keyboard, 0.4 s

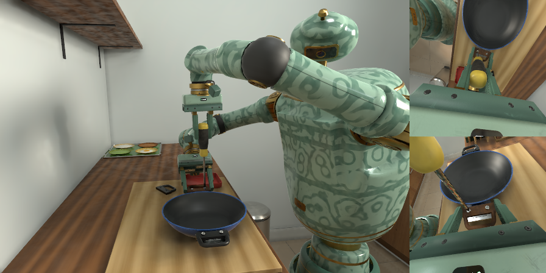R -23 314 786, 13 57 -81, -99 1 -16, 71. L -7 148 788, 2 100 2, -98 2 -20, 29. Base. Camera 384, 0 19 98, 100 1 0

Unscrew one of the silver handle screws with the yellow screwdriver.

R> x10 L> d1 r10 s1 e2 x29
